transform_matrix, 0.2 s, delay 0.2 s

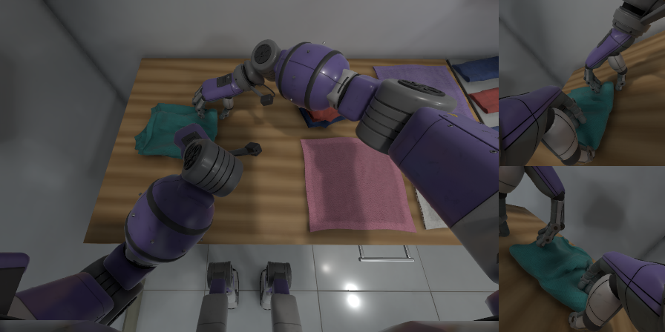R 533 109 783, -2 29 -96, -7 95 29, 40, tips 15 19 124, 21 74 125, 4 74 125, -13 75 122. L 395 119 812, 14 10 -99, -81 -56 -17, 39, tips 14 -20 124, 21 -74 125, 4 -74 126, -13 -74 121. Base. Head 0 66. Camera 154 0 1262, 41 0 -91, 0 -100 0
right matrix: -0.997 -0.067 -0.021 0.533 -0.071 0.954 0.292 0.109 0.000 0.293 -0.956 0.783; gripper: 0.040; thumb: 0.015 0.019 0.124; index: 0.021 0.074 0.125; middle: 0.004 0.074 0.125; ring: -0.013 0.075 0.122
left matrix: 0.566 -0.812 0.142 0.395 -0.824 -0.558 0.096 0.119 0.001 -0.171 -0.985 0.812; gripper: 0.039; thumb: 0.014 -0.020 0.124; index: 0.021 -0.074 0.125; middle: 0.004 -0.074 0.126; ring: -0.013 -0.074 0.121
base: 0.000 0.000 0.000
head: 0.001 1.150

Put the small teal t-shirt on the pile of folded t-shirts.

right matrix: -0.997 -0.068 -0.022 0.533 -0.071 0.953 0.293 0.108 0.001 0.294 -0.956 0.781; gripper: 0.043; thumb: 0.014 0.017 0.124; middle: 0.004 0.075 0.125; ring: -0.013 0.074 0.122
left matrix: 0.575 -0.805 0.145 0.394 -0.818 -0.566 0.102 0.119 -0.001 -0.177 -0.984 0.809; thumb: 0.015 -0.019 0.124; index: 0.021 -0.075 0.125
